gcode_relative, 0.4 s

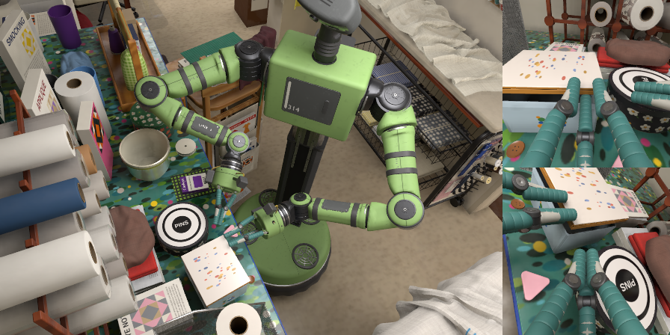R 495 -125 1095, 91 13 -40, 42 -37 83, 2. L 533 -68 1096, 77 -63 0, -54 -66 53, 17. Camera 949 100 2055, -56 -17 -81, -37 93 6

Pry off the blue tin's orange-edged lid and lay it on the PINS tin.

T1 G91 G1 X0.0 Y0.0 Z0.0 A0.0 B0.0 C0.0 S0.4
T2 G91 G1 X0.3 Y-0.2 Z2.2 A0.5 B-0.8 C0.0 S0.0
